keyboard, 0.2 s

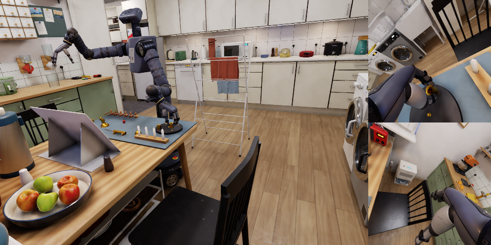R -873 83 1593, 0 100 0, -85 0 -53, 96, tips 15 -12 123, 21 106 124, 4 106 125, -13 107 122, -28 104 102. L -109 450 1184, 0 100 1, -96 0 30, 18, tips 14 -30 124, 23 -63 125, 6 -64 125, -10 -43 56, -22 -42 51. Base. Camera 1270, -3 35 93, 100 7 0

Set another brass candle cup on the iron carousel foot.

L> a1 f8 i1 x15
